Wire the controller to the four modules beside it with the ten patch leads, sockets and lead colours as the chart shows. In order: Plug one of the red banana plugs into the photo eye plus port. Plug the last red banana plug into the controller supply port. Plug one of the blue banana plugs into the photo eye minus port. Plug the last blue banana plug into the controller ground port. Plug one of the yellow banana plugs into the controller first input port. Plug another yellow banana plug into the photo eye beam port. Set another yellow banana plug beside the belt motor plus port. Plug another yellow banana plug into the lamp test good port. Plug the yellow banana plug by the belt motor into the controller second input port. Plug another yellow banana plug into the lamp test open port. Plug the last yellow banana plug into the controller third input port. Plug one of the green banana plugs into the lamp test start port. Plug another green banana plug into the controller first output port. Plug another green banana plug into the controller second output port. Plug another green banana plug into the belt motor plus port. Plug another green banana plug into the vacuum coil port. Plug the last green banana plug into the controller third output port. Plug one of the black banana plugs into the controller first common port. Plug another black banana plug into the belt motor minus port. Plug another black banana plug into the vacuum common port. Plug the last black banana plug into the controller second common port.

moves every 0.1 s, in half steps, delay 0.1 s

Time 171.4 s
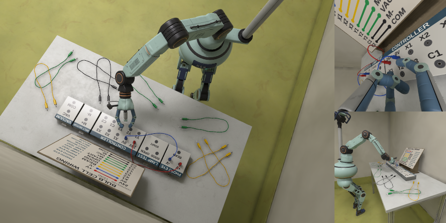C572 R482850339503550414494586550034t500529602i520512646m480511647e533755419

R554502491502468521500
R555502487502466521500
R552502487499468521500
R551502488497468520500
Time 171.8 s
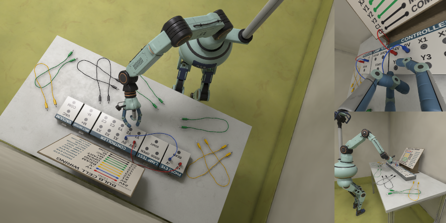C572 R493849338514553416469583547034t500529602i520512646m480511647e536752417

R548504488497468520500
R547504487497468520500
R547504487495468520500
R544502487495468520500
